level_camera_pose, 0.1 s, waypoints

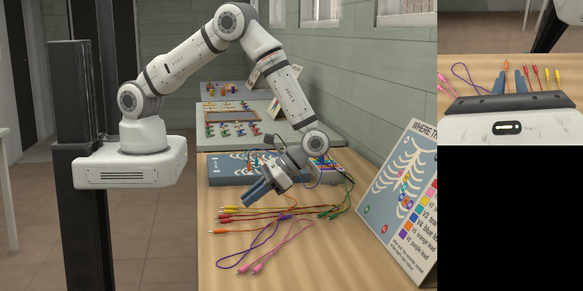R 60 427 1185, -77 63 -2, -9 -7 99, 20. Base. Camera 1312, -1 23 97, 100 3 0
R515607546423563498491493599020 B500500500

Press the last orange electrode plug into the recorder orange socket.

R514614544422562496495500600020
